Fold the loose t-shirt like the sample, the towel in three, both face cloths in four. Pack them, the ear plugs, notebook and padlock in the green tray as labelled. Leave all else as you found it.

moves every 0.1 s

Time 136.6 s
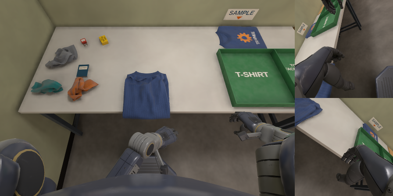C562 R604665299500600500501500600041t515519625i521575626m504575626r487576622l473578609e627557224 L524675282499600500413499451083t515502625i521404626m504404625r488403622l472403606e458619208 E500562

R500511499e500512500 L500512499e500512500
R499518499e500519500 L500519499e500518500
R499524499e500525499 L499524499e500521501
R499525500e500526500 L498525500e500522501
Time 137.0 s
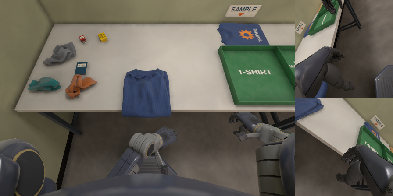C562 R604666300500600500501500600041t515519625i521575626m504575626r487576622l473578609e626557225 L524677282499600500413499451083t515502625i521404626m504404625r488403622l472403606e458618209 E500562

R499522500e500523500 L499522500e500521500
R499520500e500521500 L499520500e500520500
R499519499e500520500 L499519499e500520500
R499519499e500520500 L499520499e500521500
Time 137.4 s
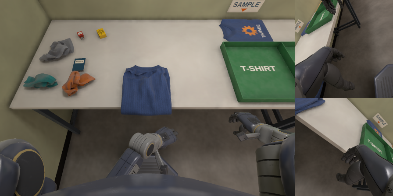C562 R604667300500600500501500600041t515519625i521575626m504575626r487576622l473578609e626558224 L524677282499600500413499451083t515502625i521404626m504404625r488403622l472403606e458618209 E500562

R499518499e500519500 L499519499e500521500
R499513500e500514501 L499514500e501520499
R499506500 L499506500e501512499
hold
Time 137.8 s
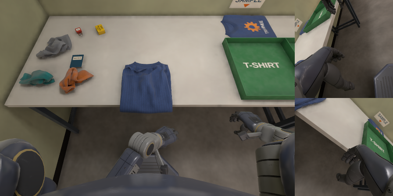C562 R604664300500600500501500600041t515519625i521575626m504575626r487576622l473578609e626557224 L524675283499600500413499451083t515502625i521404626m504404625r488403622l472403606e458619208 E500562

hold
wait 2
E500499
E500487
E500469
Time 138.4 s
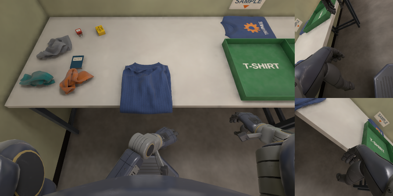C561 R604665299500600500501500600041t515519625i521575626m504575626r487576622l473578609e626557224 L524675282499600500413499451083t515502625i521404626m504404625r488403622l472403606e458620208 E500561

E500458
E500464
hold
hold
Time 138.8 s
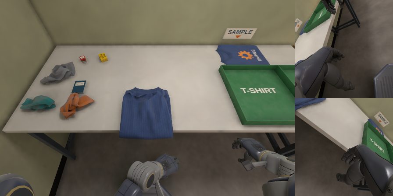C553 R604667297500600500501500600041t515519625i521575626m504575626r487576622l473578609e626560222 L524678280499600500413499451083t515502625i521404626m504404625r488403622l472403606e458622206 E500553

hold
hold
hold
hold
R495498503t500499500i500501500m500501500r500501500l500501500 L492498502501497499500t500499500r500501500
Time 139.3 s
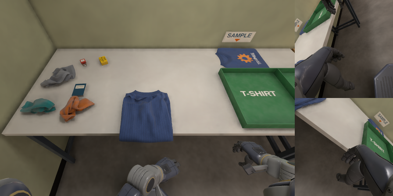C552 R604668297500600500501500600041t515519625i521575626m504575626r487576622l473578609e626560222 L524678280499600500413499451083t515502625i521404626m504404625r488403622l472403606e458622206 E500552

R490497508501500500500t500497500i500503500m500503500r500503500l500503500 L483497506503494497500t500496500i500501500m500501500r500503500l500501501
R484496514502500500500 L475496509505490495500t500488501i500505501m500504500
R480495519503500500500t500497500i500503500m500503500r500503500l500503500 L469496512507487494500t500499500i500499500m500501500r500503500l500502501
R478495521503500499500t500497500i500503500m500503500r500503500l500503500 L467497513507486494500t500494500i500503500m500503500
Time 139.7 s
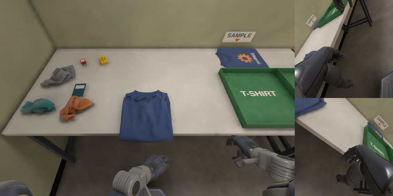C552 R597666304500600503501497600048t515516625i521578626m504578626r487579622l473581609e627563226 L513676285507599509423511438075t515496625i521406626m504407625r488406622l473406607e455618199 E500552

R478495521503500499500t500497500i500503500m500503500r500503500l500503500 L468497513507486495500t499503499i500499499r500502500l500501500
R479495521503500500500t500497500i500503500m500503500r500503500l500503500 L469498513507486495500i500502499
R479495522503500500500t500497500i500503500m500503500r500503500 L471498513507486494500t500502499i500503499m500502500r500502500l500502501
R477495522503500500500t500496500i500503500m500503500r500503500l500503500e500514522 L473499512507486494500t500496500i500501500r500502500
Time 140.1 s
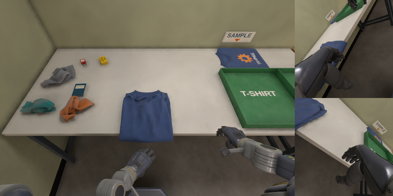C552 R588664314500600507501493600055t515512625i521582626m504582626r487583622l472585609e628568234 L500675292513597521439524424072t515497624i521409625m504409625r488408622l472407608e451613193 E500552

R477495522503500500500i500503500m500503500r500503500e499514523 L474500511507486495500t501489500i500503501m500503500r500503500l500502501
R478495523503500500500t500497500i500503500m500503500r500503500l500503500e498514524 L476500512507486495500t500499500i500502500
R478495523503500500500t500496500i500504500m501504500r500504500l500503500e498513524 L478500512507486494500t500501500i500504500m500503500r500502500l500502501
R477495524504500500500e496515524 L479501511508486494500
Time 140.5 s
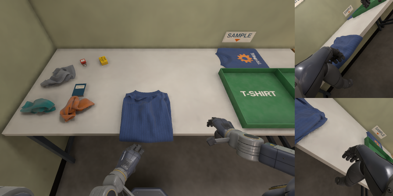C552 R579662325500599512501488599064t514508625i521586626m504586626r487587622l472589609e628574244 L491675298515593534459537417066t515493624i521412625m504412625r488411622l472409609e446611191 E500552

R477494524504500500500m500502500e495515523 L481501511508486495500m500501500r500501500
R477494524503500499500 L483502510509488496500t500501500
R477495525503500499500 L484503510511489497500
R477495526504500500500 L485505510513490498500
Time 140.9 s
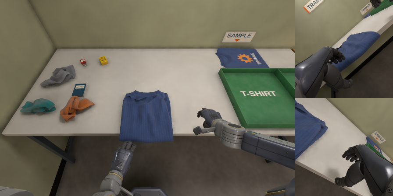C552 R569660337501599517501483599066t514506625i521587626m504587626r487588622l472589609e625580256 L483676303513585550477552418066t515494624i521413626m504413625r488412622l472410609e442612192 E500552

R477495526504500500500 L486507510513491498500
R476494526504500500500e488513526 L487508510512491498500
R475494527504500500500e486511528 L488509510512490498500
R476494527504500500500e485511527 L489510510512490498500
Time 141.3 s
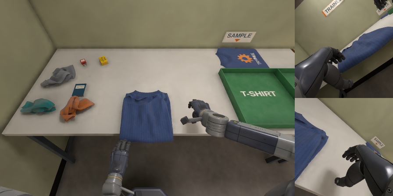C552 R559658349500598522501478598066t514506625i521587626m504587626r487588622l472589609e620586268 L478679309507574567491567427066t515494624i521413626m504413625r488412622l472410609e439616198 E500552

R477495526504500500500e484510525 L491510509512490498500
R481496522503500500500 L494508507510492499500
R486496515502500500500 L496506505507495499500
R493497507502500500500 L497504502503497500500
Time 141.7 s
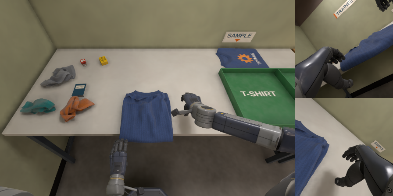C552 R552657358500597525501475597066t514506625i521587626m504587626r487588622l472589609e614589277 L475683312501564576499576436066t515494624i521413626m504413625r488412622l472410609e442622204 E500552

L499501500501499500500
hold
L500499499
R499500499
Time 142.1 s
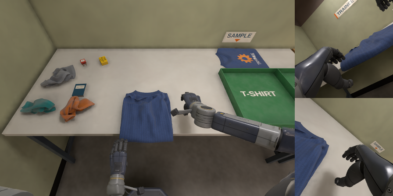C552 R552656358500597526501474597066t514506625i521587626m504587626r487588622l472589609e614590277 L475683312501564577500577436066t515494624i521413626m504413625r488412622l472410609e442622205 E500552

Re497516490
Re494531478
Re490536473
Re485536473
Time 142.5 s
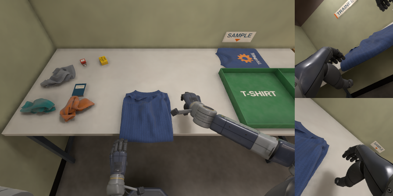C552 R552656358500597526501474597066t514506625i521587626m504587626r487588622l472589609e611600269 L475682312501564577500577436066t515494624i521413626m504413625r488412622l472410609e442622204 E500552

Re481535474
Re478533475
Re474531476
Re471530478
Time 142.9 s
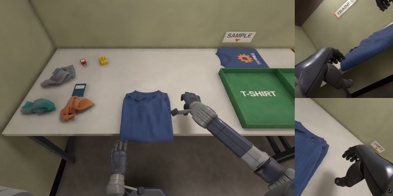C552 R552656358500597526501474597066t514506625i521587626m504587626r487588622l472589609e602615258 L475683312501564577499577436066t515494624i521413626m504413625r488412622l472410609e442622205 E500552

Re468528480
Re466525481
Re464522483
Re462519486
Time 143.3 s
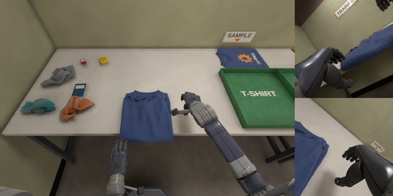C552 R552656358500597526501474597066t514506625i521587626m504587626r487588622l472589609e587626250 L475682312501564577499577436066t515494624i521413626m504413625r488412622l472410609e442622205 E500552

Re462516488
Re464512490
Re468509493
Re472506495
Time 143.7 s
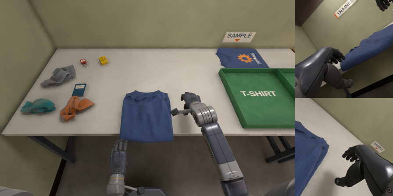C552 R552656358500597526501474597066t514506625i521587626m504587626r487588622l472589609e572632246 L475682312501564577500577436066t515494624i521413626m504413625r488412622l472410609e442622205 E500552

Re477505496
Re481503498
Re485502498
Re488501499
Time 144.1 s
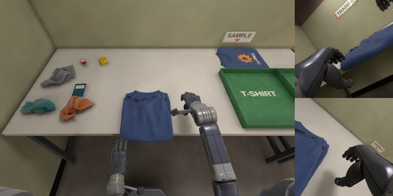C552 R552656358500597526501474597066t514506625i521587626m504587626r487588622l472589609e563633245 L475682312501564577500577436066t515494624i521413626m504413625r488412622l472410609e442622205 E500552

Re490501499
hold
hold
R500500498
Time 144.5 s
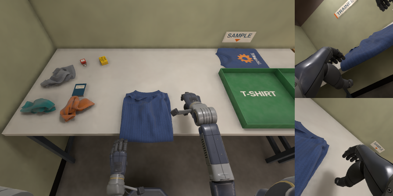C552 R552656358501597526501474597066t514506625i521587626m504587626r487588622l472589609e561633245 L475682312501564577500577436066t515494624i521413626m504413625r488412622l472410609e443622205 E500552

R497500493502500500500
R493501486504500500500
R489503477507500500500
R486505472509500500500e464494456
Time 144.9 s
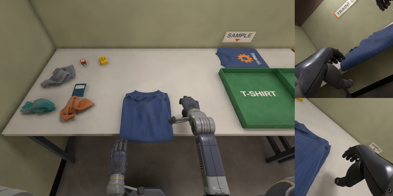C552 R548658351500594533501467594066t514506625i521587626m504587626r487588622l472589609e553633236 L475682312501564577500577436066t515494624i521413626m504413625r488412622l472410609e442622205 E500552

R485506470510500500500e466489455
R485507470510500500500
R486508471510500500500
R486509471510500500500
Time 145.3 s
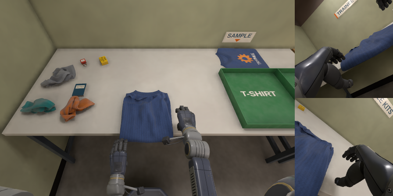C552 R542660339501588548501452588066t514506625i521587626m504587626r487588622l472589609e540627217 L475682312501564577500577436066t515494624i521413626m504413625r488412622l472410609e443622205 E500552

R486509469508500500500
R486509467507500500500
R485510466507500500500
R485511466507500500500
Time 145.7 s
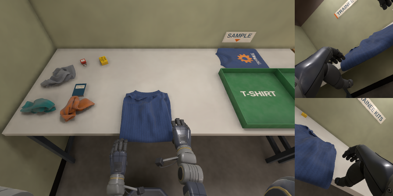C552 R535665325501582557501443582066t514506625i521587626m504587626r487588622l472589609e537618202 L475682312501564577500577436066t515494624i521413626m504413625r488412622l472410609e443622205 E500552

R486511469507500500500
R487513472507500500500
R490515478507500500500
R492517484507500500500
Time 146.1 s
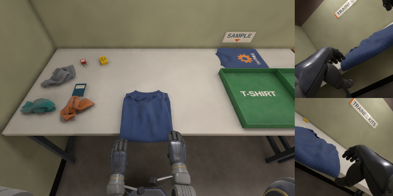C552 R530670314501575566501434575066t514506625i521587626m504587626r487588622l472589609e537612194 L475682312501564577500577436066t515494624i521413626m504413625r488412622l472410609e443622205 E500552

R495522489508500500500
R497527493510500500500
R499526497509500501500
R500520499506500501500
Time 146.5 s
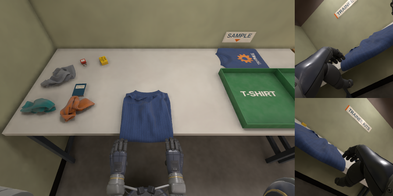C552 R529681312501566575501425566066t514506625i521587626m504587626r487588622l472589609e540617199 L475682312501564577500577436066t515494624i521413626m504413625r488412622l472410609e443622205 E500552

R500511499503500500500
hold
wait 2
R500500500
hold
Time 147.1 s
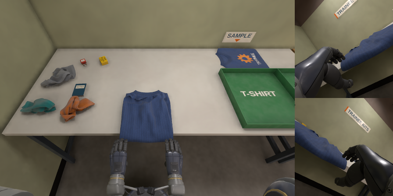C552 R529682312501564577501423564066t514506625i521587626m504587626r487588622l472589609e540618201 L475682312501564577500577436066t515494624i521413626m504413625r488412622l472410609e443622205 E500552

R500500502501500500500 L500500502501500500500
R500501506503500500500 L500501505503500500500
R501503510505500500500 L500502510505500500500
R501504514507499500500 L500503514507500500500
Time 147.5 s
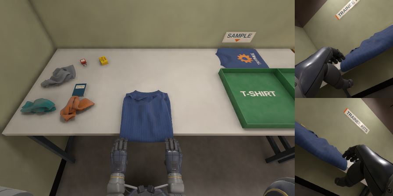C552 R529683314501561579501421561066t514506625i521587626m504587626r487588622l472589609e541621204 L475683315501561579500579439066t515494624i521413626m504413625r488412622l472410609e443624208 E500552

R501504517509499500500 L500504516508500501500
R500503517509500500500 L500503517509500500500
R501502517507500500500 L500502518507500500500
R501501517504500500500 L500501517505500500500
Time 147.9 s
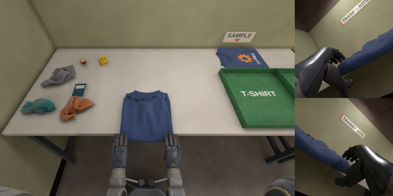C552 R529684322501551586500414551066t514506625i521587626m504587626r487588622l472589609e544627214 L475684322501551586499586449066t515494624i521413626m504413625r488412622l472410609e444629218 E500552

R500500517503500500500 L500500517503500500500
R500500517502500500500 L500500517502500500500
R500499516502500500500 L499499516
R500499512 L500499512501500500500
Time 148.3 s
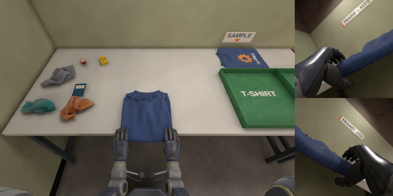C552 R529684330501547588500412547066t514506625i521587626m504587626r487588622l472589609e546630221 L475684330501548588499588452066t515494624i521413626m504413625r488412622l472410609e445631224 E500552

R500499506 L500499506
R500499502 L500499502
hold
hold
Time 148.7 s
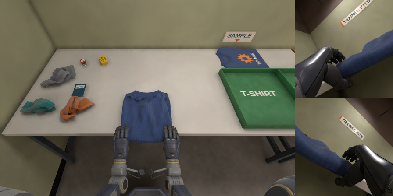C552 R529684332501547588500412547066t514506625i521587626m504587626r487588622l472589609e546630222 L475684332501547588499588453066t515494624i521413626m504413625r488412622l472410609e446631226 E500552

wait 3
R501500499 L501500499
hold
hold
R500499500
hold
R500499499t501502500m500499500r500497500l500498500 Lt500497500i500501500m500501500r500506500l500506500
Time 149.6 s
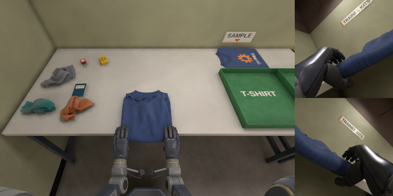C552 R529684332501547588500412547066t515506625i521587626m504587626r487588622l472589609e546630222 L475684332501547588499588453066t515494624i521413626m504413625r488412622l472410609e446631226 E500552

R500499498t501512500i500495500m500496500l500498500 L500499498t500488500i500505500m500503500
R500498498t500504500i500496500m500495500r500495500l500498500 L500498498t500495500m500505500
R500498498t500503500i500496500m500495500r500496500l499501499 L500498498t500498500i500504500m500505500
R500498498t500502500i500496500m500495500r500495500l499503498 L500498498t500499500i500505500m500505500r500504500l500503500
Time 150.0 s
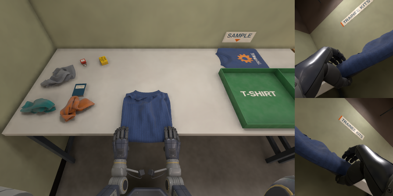C552 R529683331501547588500412547055t515513625i521583626m504582626r487582622l473582611e546630222 L475683332501547588499588453054t515487624i521418626m504418625r488418622l472416609e446631225 E500552

R500498498i500496500m500496500r500496500l499503498 L500498498t500499500i500501500m500501500r500505500l500504500
R500498498t500504500i500495500m500495500r500495500l499496498 L500498498t501486498i500506499m500503499r500505500l500504500
R500498498t500504500i500495500m500496500r500496500l499501499 L500498498t502474495i500512498m500506499r500504500l500504500
Rt500504500i500495500m500494500r500495500l500509498 Lt502469492i500517497m500510498r500504500l500504500
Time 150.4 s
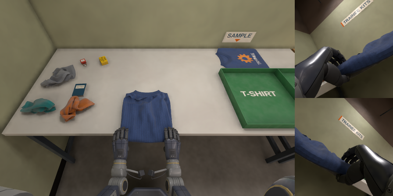C552 R529682331501547588500412547044t515517625i521576626m504576626r487577622l472582610e546629221 L475683331501547588499588453027t516468622i521428624m504423624r488424622l472422609e445631225 E500552

R500499498t500504500i500495500r500495500 L500499498t502476493i500515498m500510499r500506500l500506500
R500498498t500504500i500494500m500494500r500495500 L500498497t501485495i500512498m500510499r500508500l500508500
R500498498t500505500r500495500 Lt500493498i500509498m500508499r500508500l500508500
R500498497t500505500i500494500m500494500r500495500 L500499498t500492497i500511497m500507499r500507500l500507500
